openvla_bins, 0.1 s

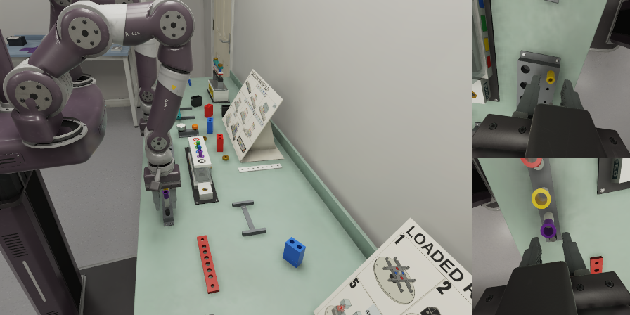R -209 137 849, -4 85 53, 97 -9 22, 36. L -306 -32 1100, -4 85 53, -97 10 -22, 36. Base. Camera 1436, 4 -85 -53

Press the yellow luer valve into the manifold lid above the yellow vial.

128 128 128 128 128 128 97 128 128 128 128 128 128 97 128 128 128
